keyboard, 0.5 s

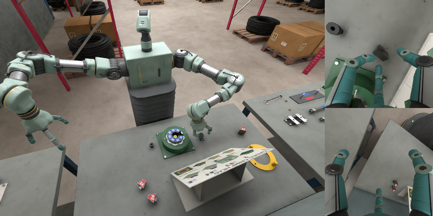R -480 549 347, 0 100 0, 95 0 30, 142, tips 0 -82 147, 71 41 147, -71 41 147. L 239 787 527, 28 96 7, 94 -25 -25, 46, tips 0 55 147, 16 -10 147, -16 -10 147. Base. Camera 1702, 0 73 69, 100 0 0

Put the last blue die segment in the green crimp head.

L> d7 r8 s5 i19 e36 j8
